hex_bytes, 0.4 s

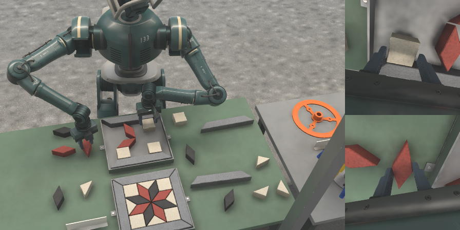R -302 1533 1133, 0 100 0, 79 0 61, 40. L -25 1529 1277, 0 100 0, -97 0 -24, 63. Base. Camera 1584, 5 76 65, 100 -6 0

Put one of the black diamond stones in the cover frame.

78F8A45C37FE8017ABBE19507026A57FB8018A2738800800800
